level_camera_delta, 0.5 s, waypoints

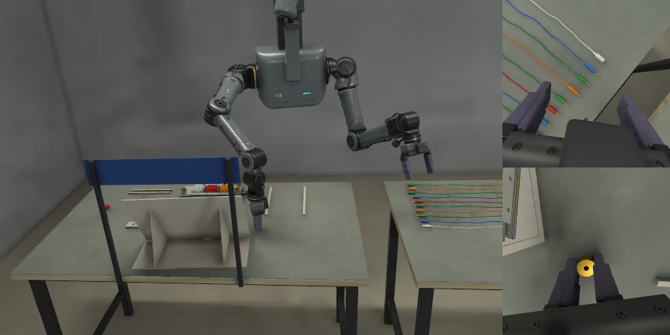R -42 936 1539, 0 100 0, -14 0 99, 23. L 607 771 1582, 16 91 -39, -93 0 -37, 94. Base. Camera 958, -3 40 91, 100 7 0

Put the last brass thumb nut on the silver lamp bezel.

R496456505500496500492 L500500500 B500500500
